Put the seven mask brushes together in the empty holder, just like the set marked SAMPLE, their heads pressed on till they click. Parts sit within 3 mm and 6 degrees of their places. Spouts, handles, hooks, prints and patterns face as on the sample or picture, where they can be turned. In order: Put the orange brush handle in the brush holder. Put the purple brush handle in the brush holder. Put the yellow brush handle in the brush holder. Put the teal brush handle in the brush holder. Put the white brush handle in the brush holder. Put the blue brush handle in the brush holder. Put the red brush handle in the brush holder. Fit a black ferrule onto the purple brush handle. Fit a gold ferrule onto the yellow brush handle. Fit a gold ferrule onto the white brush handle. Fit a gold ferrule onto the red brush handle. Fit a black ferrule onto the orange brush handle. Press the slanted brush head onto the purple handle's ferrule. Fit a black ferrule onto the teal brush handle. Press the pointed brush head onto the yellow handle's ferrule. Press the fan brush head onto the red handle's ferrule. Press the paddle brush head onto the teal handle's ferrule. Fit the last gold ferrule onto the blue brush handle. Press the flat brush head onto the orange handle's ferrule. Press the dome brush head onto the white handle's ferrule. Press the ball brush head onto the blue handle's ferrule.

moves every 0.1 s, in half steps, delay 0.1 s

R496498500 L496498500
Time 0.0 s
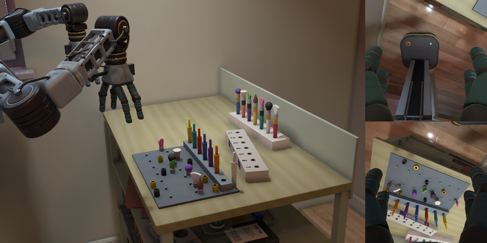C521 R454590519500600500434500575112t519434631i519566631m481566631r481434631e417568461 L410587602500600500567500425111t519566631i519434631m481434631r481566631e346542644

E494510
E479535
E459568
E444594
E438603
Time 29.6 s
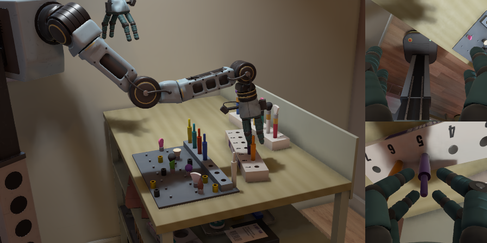C521 R552631558519598497517500599029t519477631i519522631m481518632r481481632e467584542 L440556633500600500579500438111t519566631i519434631m481434631r481566631e370512664

R496466498500500498500
R496442500
R494424501500500496500
R473426515500498496500
R439446535500494496500
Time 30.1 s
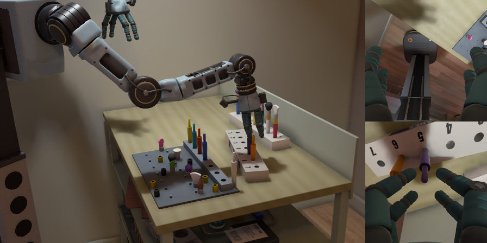C521 R552624558520598497517500599025t519480631i519521631m481521631r481480631e468583541 L440556633500600500579500438111t519566631i519434631m481434631r481566631e370512664

R409468554500488498500
R391484566500486496500
R381492573500484496500
R378496576500484498500
R377496574500484498500e427540514
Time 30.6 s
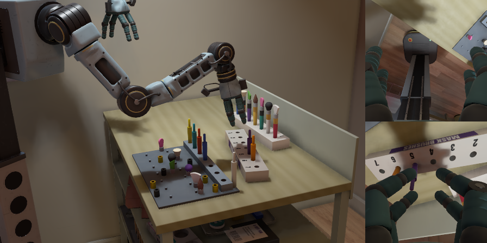C521 R537616568524597498510500599025t519480631i519521631m481521631r481480631e458591541 L440556633500600500579500438111t519566631i519434631m481434631r481566631e370512664

R377498574500484498500
R377498574500486500500
R381498573500486502500
R395502566501488506500
R415508554501488512500
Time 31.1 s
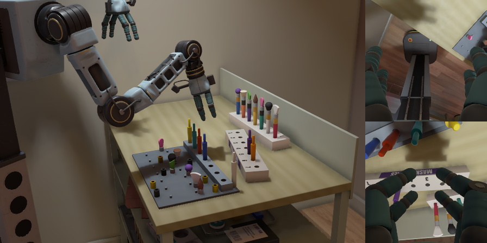C521 R514616583526597500500500600025t519480631i519521631m481521631r481480631e444598543 L440556633500600500579500438111t519566631i519434631m481434631r481566631e371512664

R442510537499492512500
R466508520
R483502510501498506500
R492500503
hold
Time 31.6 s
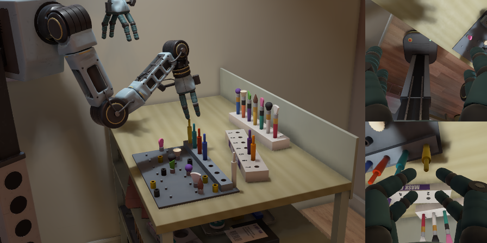C521 R503617590520598501495500600025t519480631i519521631m481521631r481480631e440599545 L440556633500600500579500438111t519566631i519434631m481434631r481566631e371512664

hold
R504514500
R510528499
R510548499
R506556497
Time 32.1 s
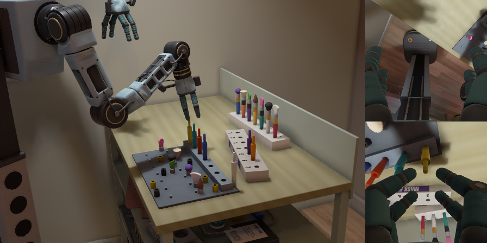C521 R503619590519598501495500600025t519480631i519521631m481521631r481480631e440599545 L440556633500600500579500438111t519566631i519434631m481434631r481566631e371512664

R500558498
R498550498
R496532500
hold
R496506500
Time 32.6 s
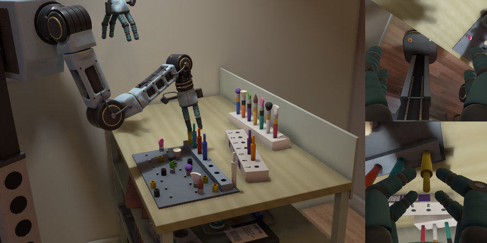C521 R504630590519598501495500600025t519480631i519521631m481521631r481480631e438600543 L440556633500600500579500438111t519566631i519434631m481434631r481566631e371512664

hold
hold
hold
Rt500505500i500495500m500496500r500504500
hold
Rt500505500m500496500r500504500
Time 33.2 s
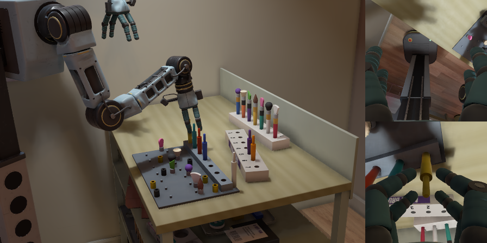C521 R504631590519598501495500600023t519481631i519520631m481520631r481480631e437600543 L440556633500600500579500438111t519566631i519434631m481434631r481566631e371512664

Rt500505500i500495500m500496500r500504500
Rt500505500i500495500m500496500r500504500
Rt500501500i500499500m500496500r500504500
Ri500500499m500496500r500504500
Ri500500499m500496500r500504500
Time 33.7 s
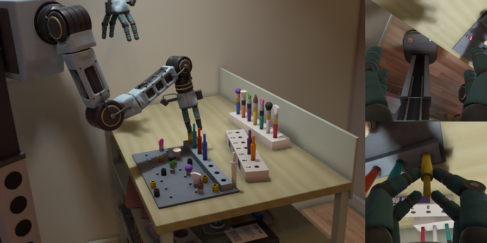C521 R504631590519598501495500600013t519486632i519516632m481514631r481486631e437600543 L440556633500600500579500438111t519566631i519434631m481434631r481566631e371512664

Rm500496500r500504500
Rm500496500r500504500
Rm500496500r500504500
Rm500496500r500504500
Rt500501500m500501500r500499500
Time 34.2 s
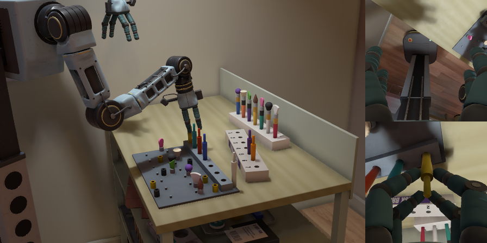C521 R504631590519598501495500600015t519486631i519516631m481509631r481491631e437600543 L440556633500600500579500438111t519566631i519434631m481434631r481566631e371512664

Rt500505498i500495498m500496498r500504498
Rt500508497i500490496m500492496r500508496
Rt500508497i500488496m500490495r500510495
R498494500
R498478500
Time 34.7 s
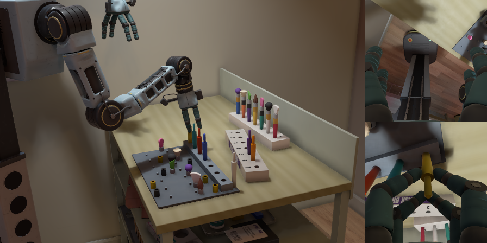C521 R504631590519598501495500600011t519488631i519515631m481506630r481494630e437600543 L440556633500600500579500438111t519566631i519434631m481434631r481566631e371512664

R502458498
R521444490500502500500
R544440479500506500500
R575452466498510500500e559478520
R598468455498514500500
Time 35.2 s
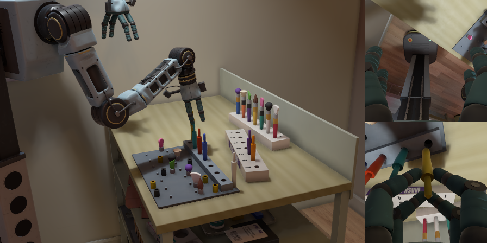C521 R508622588519598501496500600011t519488631i519515631m481506630r481494630e441599544 L440556633500600500579500438111t519566631i519434631m481434631r481566631e371512664

R611482449500516500500
R617490447500516500500
R619494447500518500500
R619496445500518498500
R617496445500518498500
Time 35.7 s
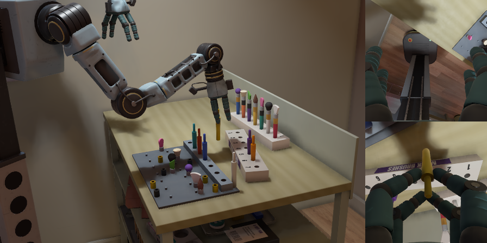C521 R531620579518598498507500600011t519488631i519515631m481506630r481494630e455592546 L440556633500600500579500438111t519566631i519434631m481434631r481566631e370512664

R609498450500516498500
R588504458500512498500
R563510469500508498500
R534510482
hold
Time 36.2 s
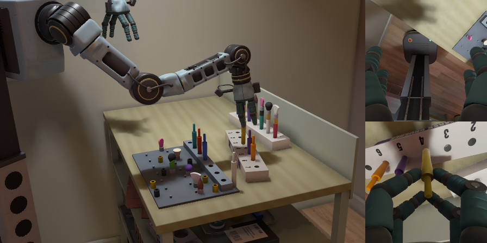C521 R550621570517598497516500599011t519488631i519515631m481506630r481494630e468582547 L440556633500600500579500438111t519566631i519434631m481434631r481566631e370512664

R504502496500502496500
hold
hold
hold
hold
R496502500
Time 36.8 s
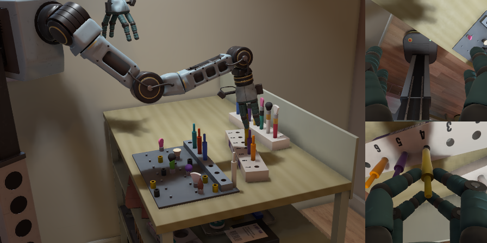C521 R551622569519598496517500599011t519488631i519515631m481506630r481494630e469581547 L440556633500600500579500438111t519566631i519434631m481434631r481566631e370512664

R496508500502500500500
R496510500
R496510500
R498510500
R498510500
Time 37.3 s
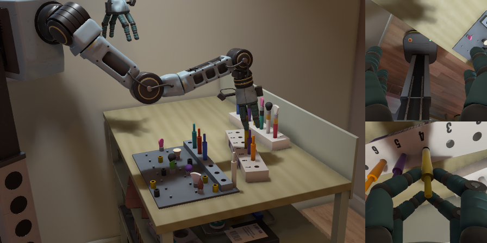C521 R551623570519598497517500599011t519488631i519515631m481506630r481494630e469582547 L440556633500600500579500438111t519566631i519434631m481434631r481566631e370512664

R498512500
R496512498
R496512498
R496512498
R496512500
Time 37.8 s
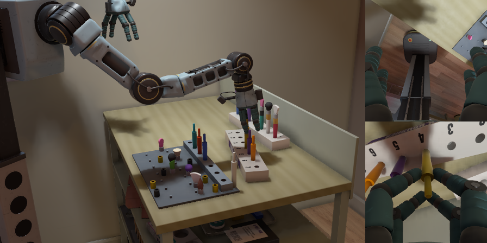C521 R551626569519598497517500599011t519488631i519515631m481506630r481494630e468582547 L440556633500600500579500438111t519566631i519434631m481434631r481566631e370512664

R496512500
R496512500
R498512498
R498512498
R498512498
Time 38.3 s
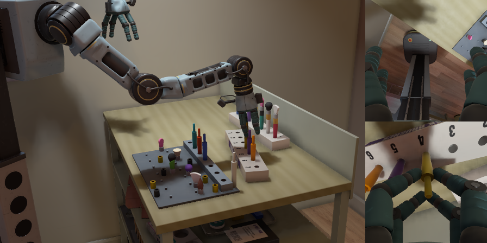C521 R551629569519598497517500599011t519488631i519515631m481506630r481494630e468583547 L440556633500600500579500438111t519566631i519434631m481434631r481566631e370512664

R496510498
hold
hold
hold
R498500500
hold
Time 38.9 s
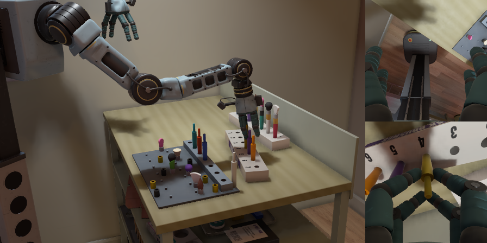C521 R551631569519598497517500599011t519488631i519515631m481506630r481494630e468583547 L440556633500600500579500438111t519566631i519434631m481434631r481566631e370512664

Rt500505498i500490496m500493497r500507497
Rt500502500i500496499m500497499r500503499
Rt500499500i500501500m500501500r500499500
Rt500497500i500503500m500503500r500497500
Rt500495500i500505500m500505500r500495500
Rt500492500i500508500m500511500r500489500
Rt500495500i500505500m500511501r500489501
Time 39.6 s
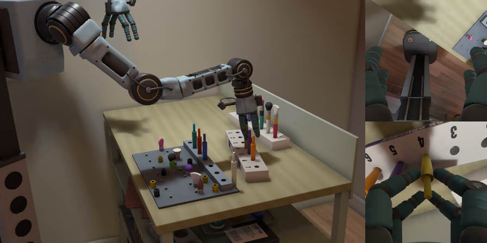C521 R551631569519598497517500599017t519485631i519518631m481509630r481492630e468583547 L440556633500600500579500438111t519566631i519434631m481434631r481566631e370512664

Ri500501500
R496496500i500498500r500495501
R496480500
R496462500
R496440498m500501500
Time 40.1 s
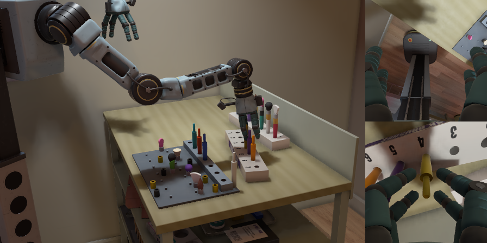C521 R551631569519598497517500599025t519480631i519521631m481519631r481481631e468583547 L440556633500600500579500438111t519566631i519434631m481434631r481566631e370512664

R492426499
R462434504500494500500e488512501
R427454512500490500500
R394476520500484500500
R376488524500482502500
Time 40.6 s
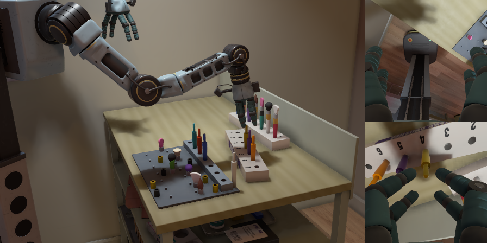C521 R547619570519598498515499599024t519480631i519520631m481520631r481480631e466584546 L440556633500600500579500438111t519566631i519434631m481434631r481566631e370512664

R368494525500482502500
R366498523500482502500
R368500523498482502500
R372500522498482502500
R390498520500484502500
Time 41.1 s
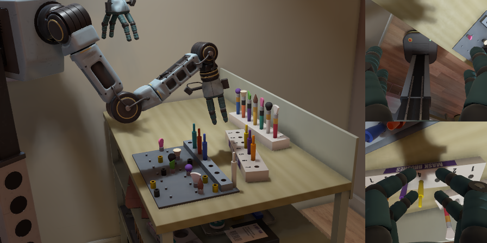C521 R523617575520598500503499600024t519480631i519520631m481520631r481480631e450595542 L440556633500600500579500438111t519566631i519434631m481434631r481566631e370512664

R411498516500488502500
R441498511500492502500
R466500506
hold
hold
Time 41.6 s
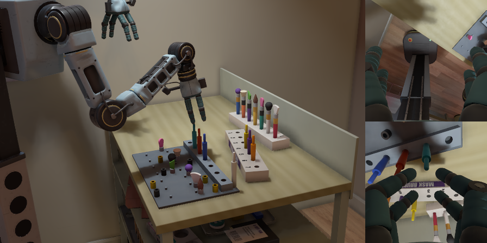C521 R507617578520598501495500600024t519480631i519520631m481520631r481480631e440599539 L440556633500600500579500438111t519566631i519434631m481434631r481566631e371512664

hold
hold
R504512500
R510528501
R510546501
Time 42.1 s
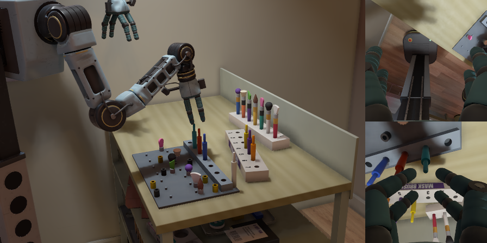C521 R507618578519598501495500600024t519480631i519520631m481520631r481480631e440599539 L440556633500600500579500438111t519566631i519434631m481434631r481566631e371512664

R504558500e484506500
R500558500
R498550498
R496532498
hold
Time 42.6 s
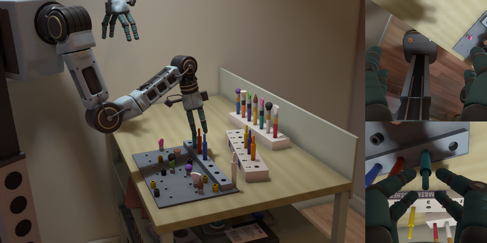C521 R508629578519598501495500600024t519480631i519520631m481520631r481480631e437600538 L440556633500600500579500438111t519566631i519434631m481434631r481566631e371512664

R496506500
hold
R498500500
hold
Rt500505500i500496500m500495500r500505500
hold
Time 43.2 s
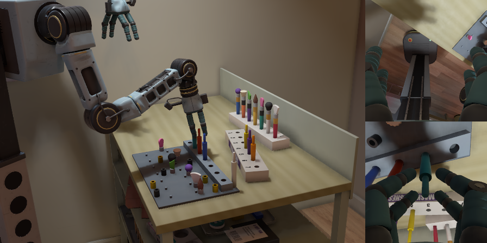C521 R508631578519598501495500600024t519480631i519520631m481520631r481480631e436600538 L440556633500600500579500438111t519566631i519434631m481434631r481566631e371512664

Ri500496500r500505500
Rt500505500i500496500m500495500r500505500
Rt500505500i500496500m500495500r500505500
Rt500505500i500496500r500505500
Rt500499500i500501500m500495500r500505500
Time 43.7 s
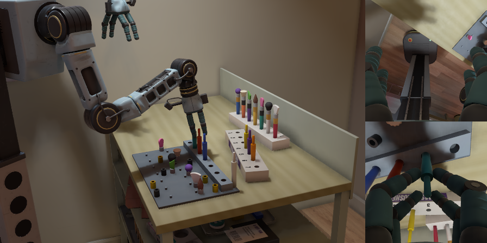C521 R508631578519598501495500600013t519487631i519516631m481513631r481488631e436600538 L440556633500600500579500438111t519566631i519434631m481434631r481566631e371512664

Rm500495500r500505500
Rr500505500
Rm500495500r500505500
Rt500503499i500497499m500498499r500502499
Rt500506498i500491497m500494497r500506496
Rt500509497i500487496m500489495r500511494
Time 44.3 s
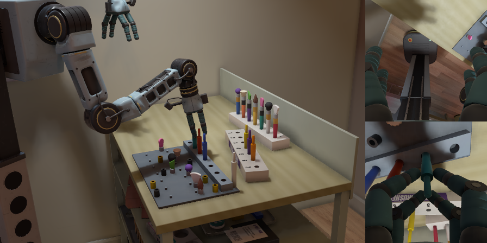C521 R508631578519598501495500600014t519486631i519516631m481507631r481493631e436600538 L440556633500600500579500438111t519566631i519434631m481434631r481566631e371512664

Rm500490495
R498494500
R498476500i500489496
R502458500498500500500
R524446501498504500500
R553446504500508500500
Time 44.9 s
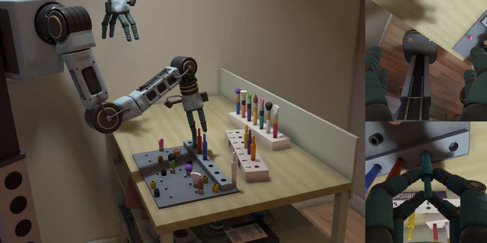C521 R508628578519598501495500600011t519488631i519515631m481506630r481494630e437600538 L440556633500600500579500438111t519566631i519434631m481434631r481566631e371512664

R587458506500514500500
R612472508500518500500
R626482508500520500500
R630486508500520498500
R630488508500520498500
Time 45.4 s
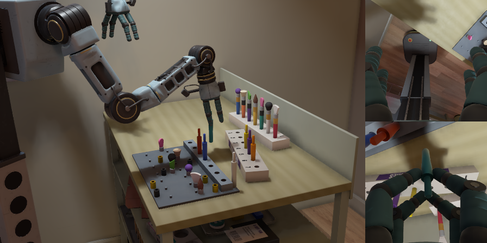C521 R525621580518598499503500600011t519488631i519515631m481506630r481494630e452594545 L440556633500600500579500438111t519566631i519434631m481434631r481566631e371512664

R621492507500520498500
R599500505500516498500
R571508502502512496500
R540508502
hold
